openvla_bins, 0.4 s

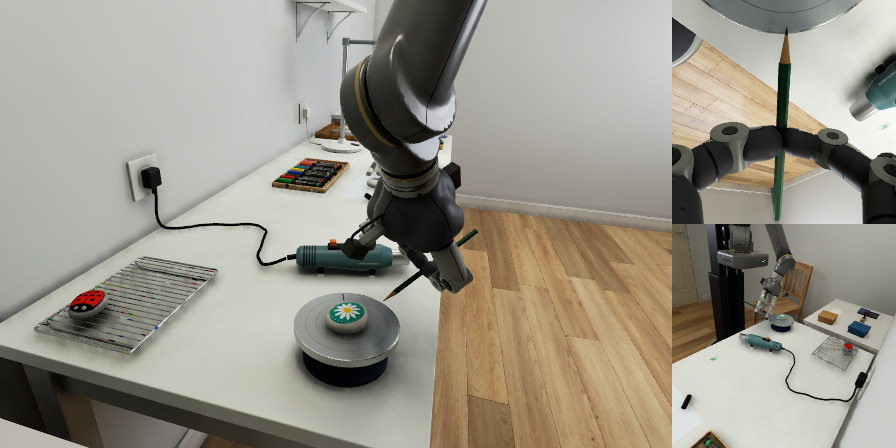R 125 61 559, 25 63 74, -53 -55 65, 0, tips 0 -14 158, 30 95 176, 0 8 160, -30 94 176. Camera 388, 3 -91 -41

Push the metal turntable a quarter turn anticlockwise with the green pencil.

128 136 132 128 128 128 0 128 128 128 128 128 128 128 128 128 128 128 128
